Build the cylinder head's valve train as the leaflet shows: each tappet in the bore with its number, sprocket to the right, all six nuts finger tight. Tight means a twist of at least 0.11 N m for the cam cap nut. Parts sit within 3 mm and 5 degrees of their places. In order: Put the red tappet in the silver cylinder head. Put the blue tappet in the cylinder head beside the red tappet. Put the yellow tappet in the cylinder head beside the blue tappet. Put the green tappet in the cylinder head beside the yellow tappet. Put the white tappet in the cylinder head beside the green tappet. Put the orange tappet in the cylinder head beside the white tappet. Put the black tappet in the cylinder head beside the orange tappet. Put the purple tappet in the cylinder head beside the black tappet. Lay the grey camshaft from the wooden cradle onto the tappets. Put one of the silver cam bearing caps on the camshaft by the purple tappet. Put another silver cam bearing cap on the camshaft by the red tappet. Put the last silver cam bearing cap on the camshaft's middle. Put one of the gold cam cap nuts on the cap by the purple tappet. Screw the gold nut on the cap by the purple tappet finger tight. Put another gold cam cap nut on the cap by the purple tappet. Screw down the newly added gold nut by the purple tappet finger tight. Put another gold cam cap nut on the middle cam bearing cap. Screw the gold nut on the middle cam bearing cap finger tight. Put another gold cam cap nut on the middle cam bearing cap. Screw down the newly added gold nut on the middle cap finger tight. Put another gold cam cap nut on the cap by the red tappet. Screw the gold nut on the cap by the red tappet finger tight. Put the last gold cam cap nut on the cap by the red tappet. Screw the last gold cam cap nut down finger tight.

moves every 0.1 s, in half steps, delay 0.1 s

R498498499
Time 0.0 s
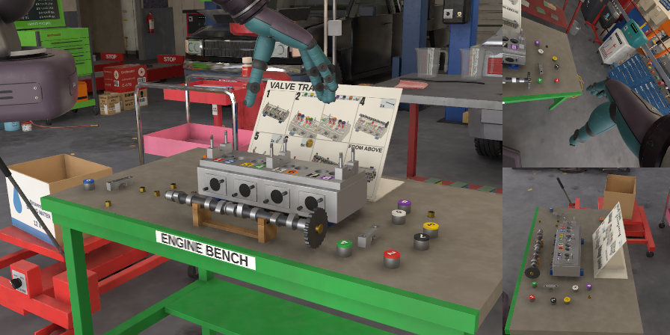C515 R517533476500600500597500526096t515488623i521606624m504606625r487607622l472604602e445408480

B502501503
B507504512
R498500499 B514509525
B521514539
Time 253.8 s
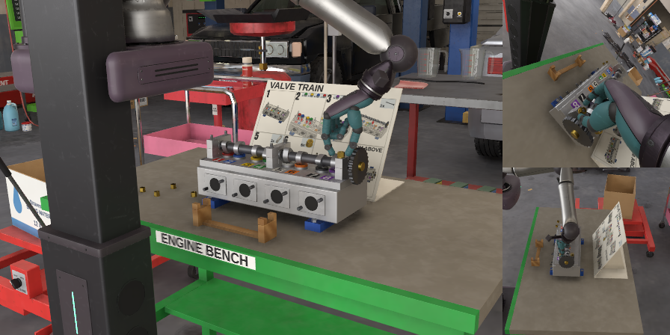C515 R550578569499600500404499527009t515530624i516566626m506543574r490540566l478539560e513477595

Rt498494501
Rt500503501i500494500
R501502498499504497500t500504500
R501502498501508498500t500505500i500493500
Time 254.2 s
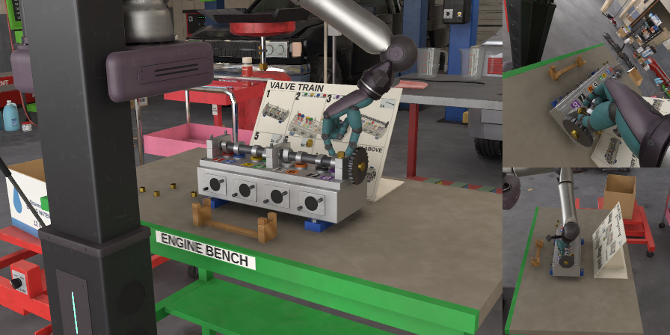C515 R550578569499600500404499527008t515531625i516564626m506543574r490540566l478539560e513477595

R498500499500510500500t500507500i500493500
R498498499500516500500i500498500
R498498499500524500500t501504498i501494498
R498500499500536500500t501509496i502489496m500500498r500500497l501500498e508500493
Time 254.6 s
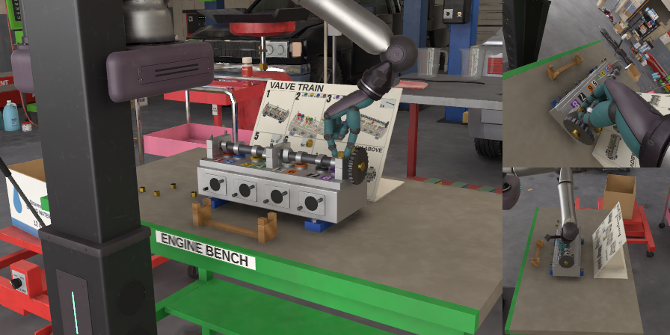C515 R550578569500600500406500533002t515534626i515560627m506543574r490540566l478539560e513477594

R498500499500550500500t502514494i503484494m501500497
R501498498500572500500t502515495r500500497l501500497
R501498498501596498500t502516495m500500497r500500497l501500497
R501498498501618498500t503515495m500500497r500500497
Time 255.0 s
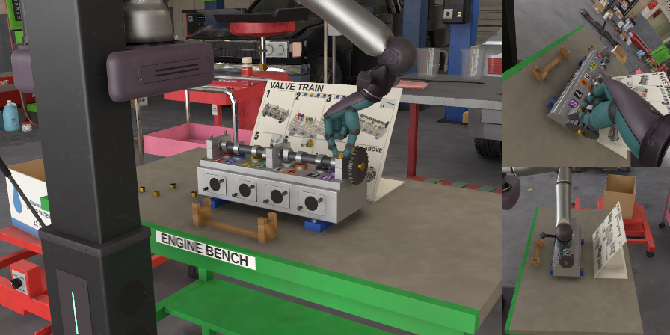C515 R550578569499600500420500560001t514535624i517558626m507543571r490540563l479539557e515476593

R498498499501632498500m500500497r500500497l500500498
R498498499500638500500m500500497r500500497l500500498
R498498499500640500500e483448498
R499498497500642500500i501486495m500500497r500501497l500501498
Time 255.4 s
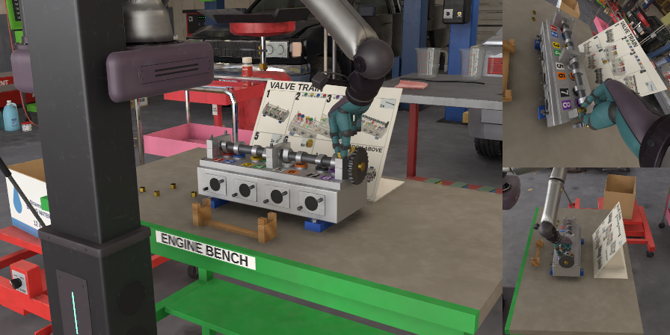C515 R550578569500600500482500598001t514535624i517558626m506544568r490540560l479539554e516468589

R498498499501642498500
R499498497501642498500t504515495m500500497l500501498e447448525
R499498497500642500500
R499498497498642499500i502487495m500501498r499501499l500501499
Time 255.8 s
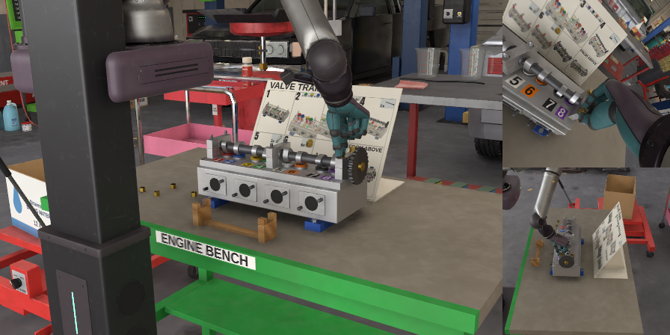C515 R550578569500600501559500581002t515534624i516557625m506544565r490541557l479540552e511459591

R499496497498642499500e405464553
R499496497498644499500
R499498497498644499500t502516495r500501499l500501499
R498498499498640499500
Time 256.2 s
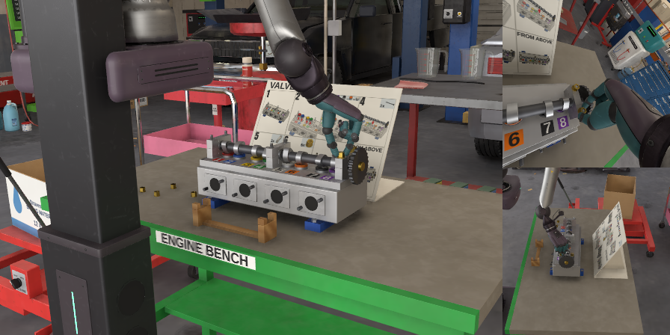C515 R551578569500600500599500512002t516534625i516557625m507545563r490542557l478541551e497453598

R497498501498634499500
R497498501500616500500
R496498503500596500500
R497498501500566500500
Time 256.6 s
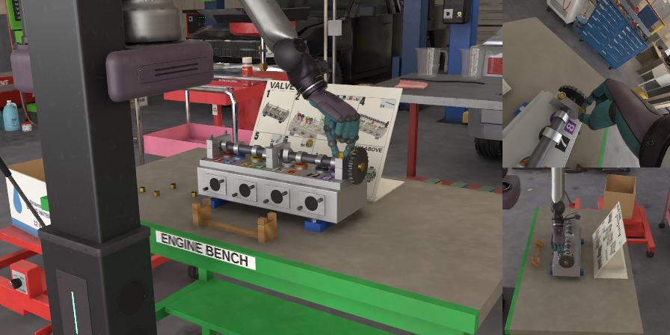C515 R550578569500600500581500442002t515534624i516557625m507545563r490542556l478542550e480456608

Re477526515
hold
R498498499500504500500
hold
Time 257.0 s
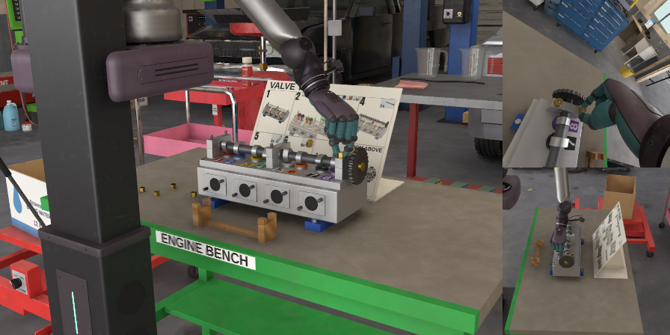C515 R550578569500600500567500425002t515535624i516558625m507545563r490542556l478542550e475461611

hold
R499498497500528500500t503518493i503482493r500501500l500500501e497512505
R497498496500556500500t504528488i505473488
R497498496500580500500t504531485i506469484
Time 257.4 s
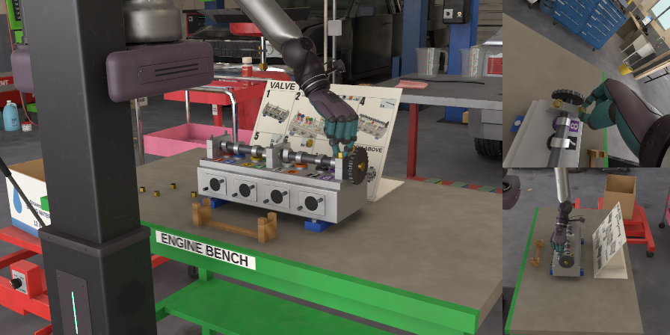C515 R550578569500600500561500421001t515535624i516559625m507545563r490543556l478542551e475462611

R496498498499586502500
R498498499499584502500t505531485l501500500
R498498499499578502500
R496498498500570500500
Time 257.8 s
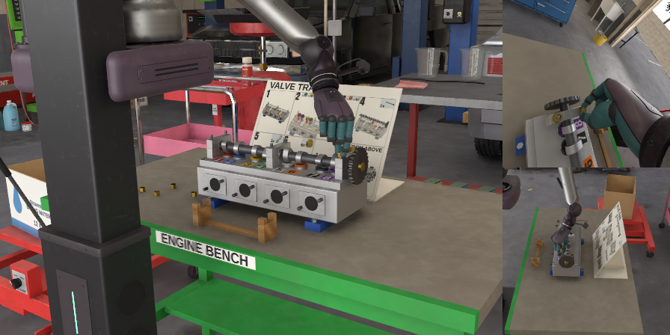C515 R550578569501600500518500402000t513536624i517558626m507545563r490543556l478542551e476469613

R496498498502560501500
R496498498502550501500
R496498498501542503500t510531485
R496498498501536503500
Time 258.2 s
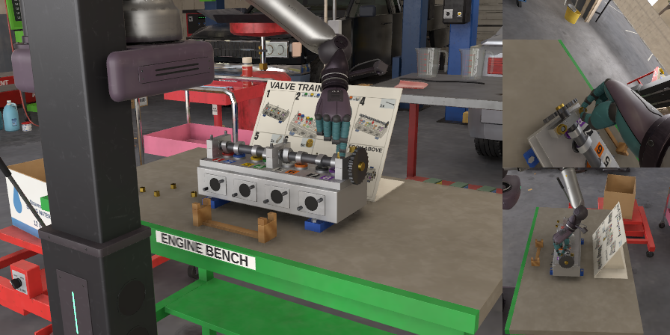C515 R550578569501600500484500401000t511536624i517558625m507545563r490543556l478542551e483472612

R496498500501530503500
R496498500500524500500
R496498500500520500500
R496498500500516500500t513531485
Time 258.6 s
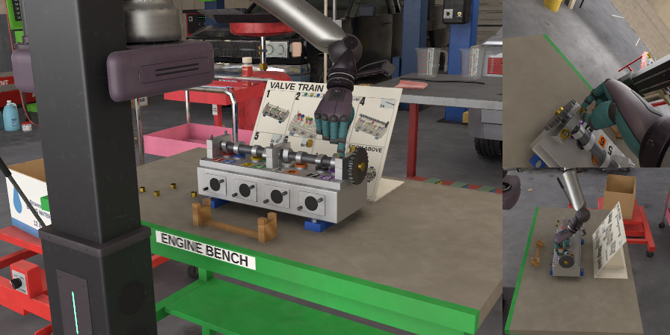C515 R550578569500600499467499406000t510536624i517558625m507545563r490543556l478542551e487474611

R496498500502514501500
R496498500502512501500
R496498500502512501500
R496498500502510501500t515531485
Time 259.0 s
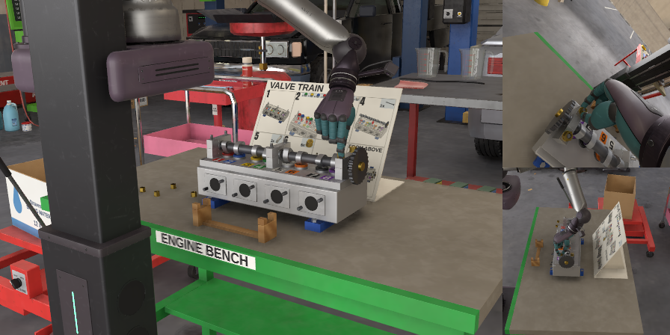C515 R550578569500600499459499409000t510536624i518558625m507545563r490543556l478542551e489474610

R496498500502508501500
R496498500502506501500
R496498500500506500500
R496498500500506500500t516532485i505470485
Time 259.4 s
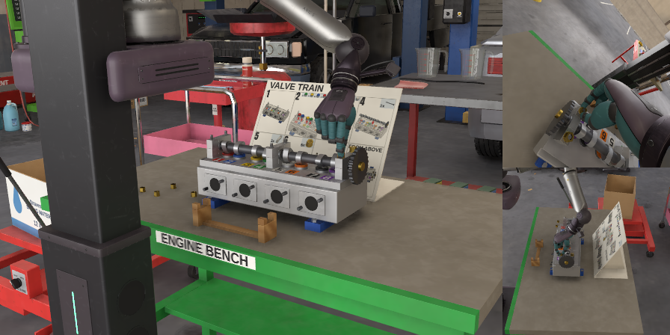C515 R550578569500600499455500411000t511536624i518558625m507545563r490543556l478542551e490474609

R496498500500506500500
R496498500502506501500
R496498500502506501500
Rt516533484i506471486
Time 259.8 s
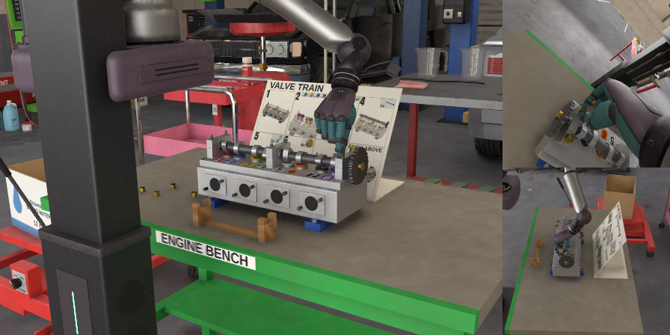C515 R550578569500600499452499412001t511535624i516557625m507545563r490543556l478542551e491475609

hold
hold
Rt509518494i502485494
R496496500t499500500i500499500
Rt500498500i500502500
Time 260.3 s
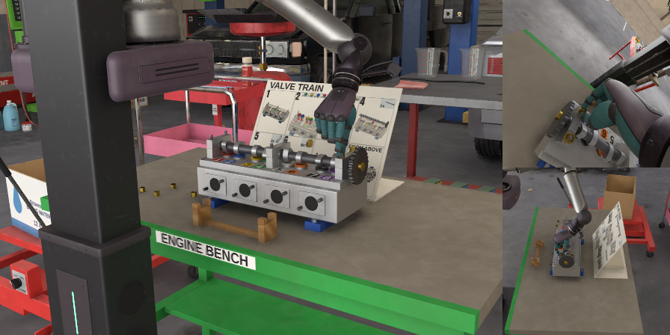C515 R550578569500600499451499413001t512535624i516558626m507545563r490543556l478542551e491475609

Rt500496500i500504500
Rt501490499i499509499m500500502r500499502l500499501
Rt503491500i499510499m500499505r500500504l500498505
R501500498t503495500i499506500m500499504r500498506l500499503
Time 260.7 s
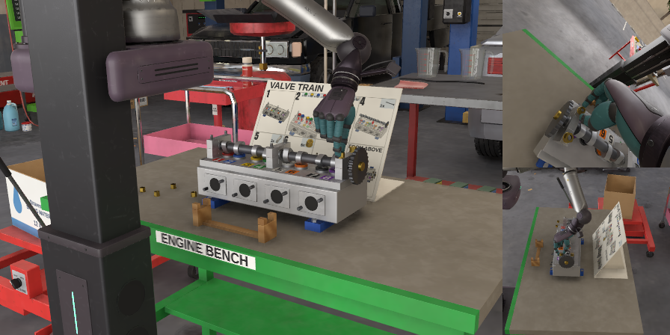C515 R550578569500600499451499413008t511530624i516562626m507545563r490543556l478542551e491474609

Rm500499507r500499503l501497504
R501490498t501496500i500504500m500500503r500497504l501498503
R499472497r500498503
R492458503500496500500t501496500m500500502r500499503
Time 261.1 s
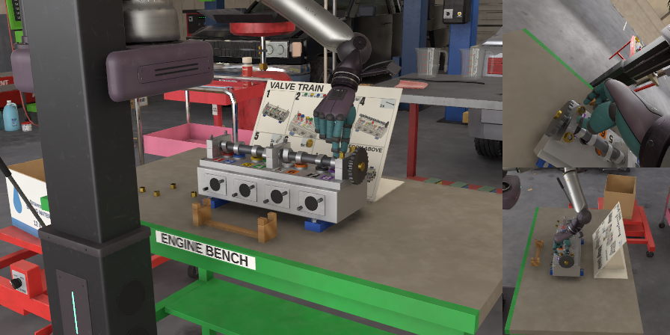C515 R550578569500600500451499413017t514525624i515570626m507543570r490541562l479539556e491474609

R478452509500490500500m500500504r500500502l500500501
R453454523500476500500l500500501
R420458541500458500500r500501502
R389464557500440500500l500501501
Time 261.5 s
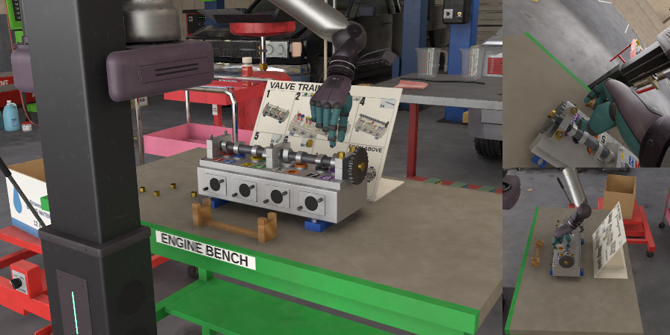C515 R547571571500600500455500410022t515521624i515573625m507543574r490540565l479538558e486468610

R369468567500426500500
R360476571500416500500
R357480572500408500500
R356488574500400500500
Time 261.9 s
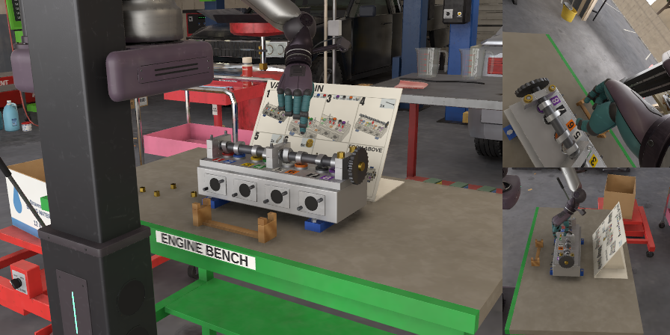C515 R528565581500600500492500400022t515521624i515573625m507543574r490541566l478539559e459457612

R356492574500396500500
R356498574500392500500
R355504573500388500500
R355510573500386500500
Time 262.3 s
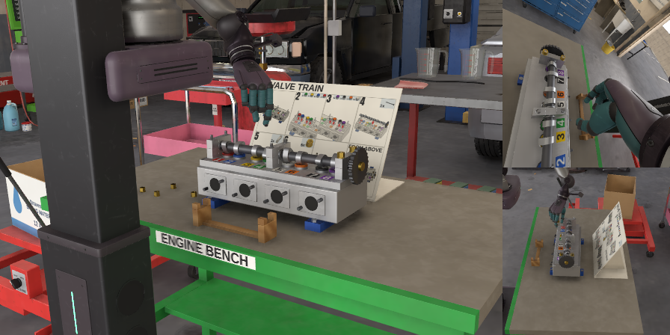C515 R504564594500600500549500413022t515521624i515573625m507543574r490541566l478539559e427449604

R356516574500384500500
R358524575500384500500
R359534573500384500500
R360544571502386501500
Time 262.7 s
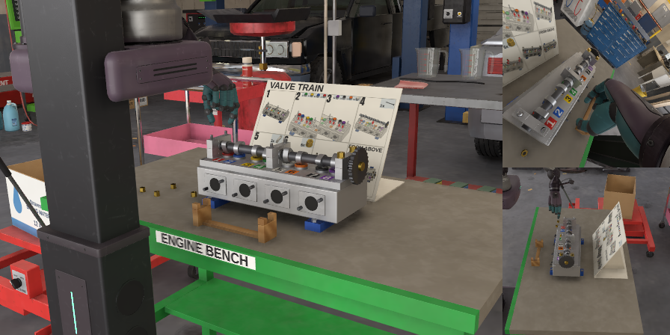C515 R480566607500600500592500461022t515521624i515573625m507543574r490541566l478539559e404447588

R363556569502388501500
R371568566502392501500
R380584563500394500500
R391602558502400501500
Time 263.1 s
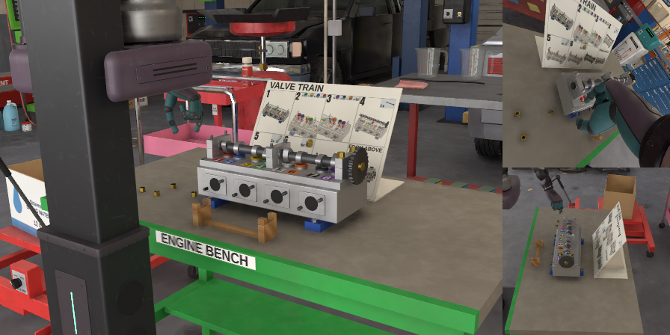C515 R457575619501600500597500525022t515521624i515573625m507543574r490541566l478539559e389453576

R406620550502406501500
R426630537501416503500
R449632526501426503500
R472618515501442503500
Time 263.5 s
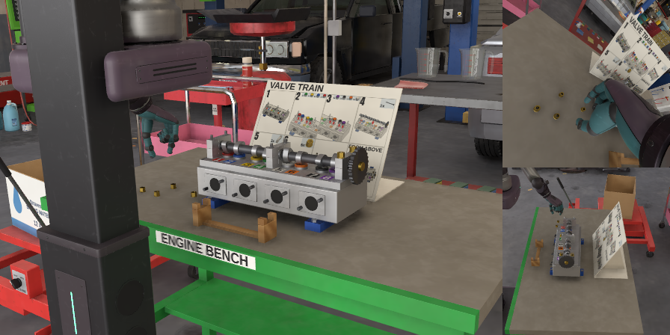C515 R440593628501600500569500572022t515521624i515573625m507543574r490541566l478539559e380472573

R488594507502458501500e490616493
R498562504502474501500e495584491
R502534501
hold
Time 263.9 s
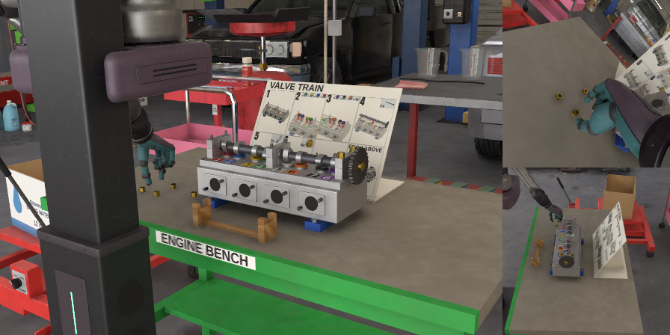C515 R436610630500600500546500589022t515521624i515573625m507543574r490541566l478539559e378492573

hold
R503500499500500500500
hold
R501500498
hold
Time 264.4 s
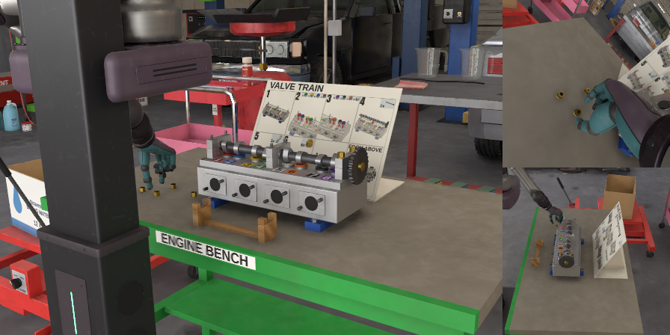C515 R436612630500600500544500590022t515521624i515573625m507543574r490541566l478539559e378495572

R501502498t500505500i500496500
R503510499500504500500
R503520499500508500500i500496500
R503528499500510500500r500500499
R501528498500510500500t500506499i500493499m500500498r500500498l501500499
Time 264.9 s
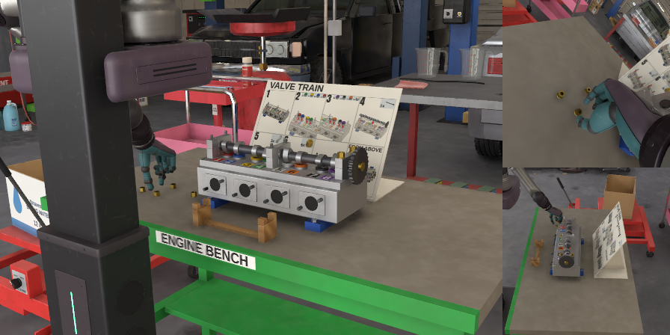C515 R436613630500600500546500589016t515525624i515570625m507543574r490541566l478539559e378496572

R501522498t500502500i500498500m499500500r500500499l501500500
R501514498t501507499i501493499m500500498r500500498l500500499
Rt500497501i500502501m500500501r500500501l500500501
hold
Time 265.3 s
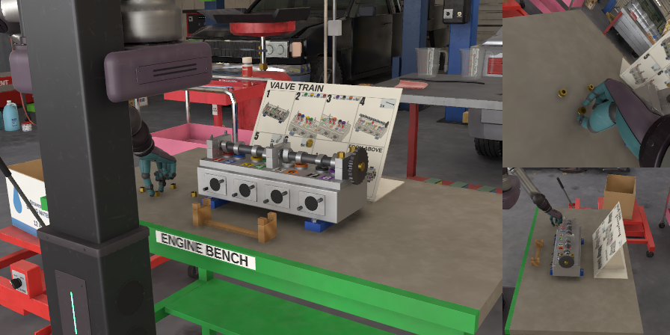C515 R436617630500600500549500587010t515529624i516566625m506543573r490541565l479539559e378499572

hold
hold
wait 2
R502498501
hold
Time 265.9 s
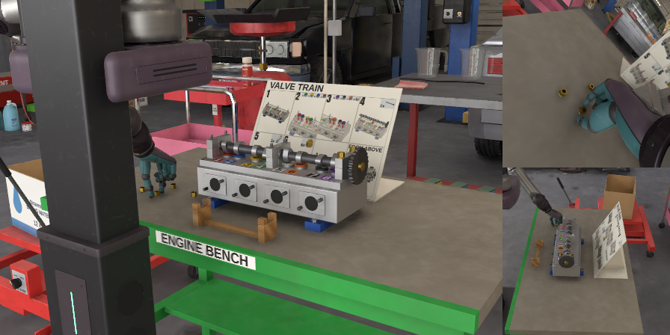C515 R436618630500600500549500587014t515526625i515567626m507543574r490541566l479539559e378500572

hold
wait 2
Rt500507500i500494500
R501500498
Ri500493500
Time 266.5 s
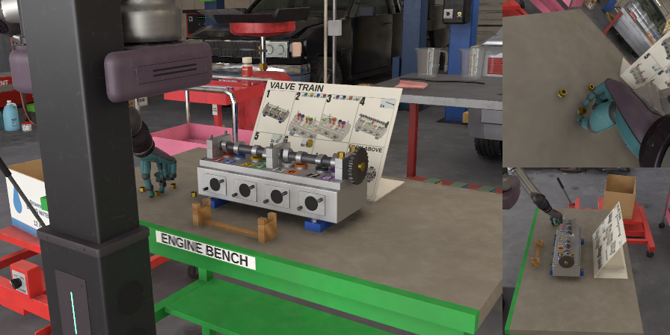C515 R436618630500600500549500587013t515527625i515567626m507543574r490541566l479539559e378499572

Rt500506500i501493500
Rt500505500i501493500
Rt500503500i501496500
Rt500505498i500494498
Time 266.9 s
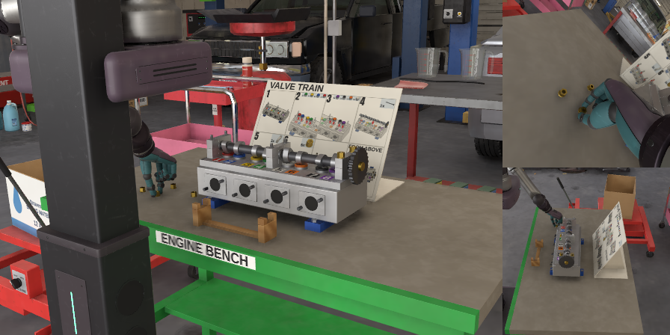C515 R436618630500600500550500587003t515534625i516560627m507543574r490541566l479539559e378500572

R501498498t500509497i501490496m500500498r500500497l500500498
R501482498500498500500t501512496i502487495m500500497
R503460499500490500500t501512496l501500497
R507428499500464500500t502514496i502487496m500500497r500500497l501501497e496454503
